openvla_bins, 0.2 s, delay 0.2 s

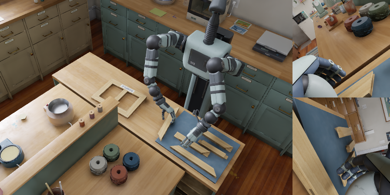R 136 136 1600, -4 90 42, 90 22 -38, 47, tips 12 10 105, 18 69 106, 3 70 105, -11 70 102. L 220 243 1448, -36 54 76, 59 -50 64, 48, tips 13 -9 105, 18 -69 105, 3 -70 105, -10 -70 102. Base. Camera 1303, 6 -68 -73

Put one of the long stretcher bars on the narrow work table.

128 131 132 128 128 128 150 128 128 128 128 128 128 128 128 128 128 128 128 128 128 128 128 128 128 153 128 128 128 128 128 128 128 128 128 128 128 128 128 128 128
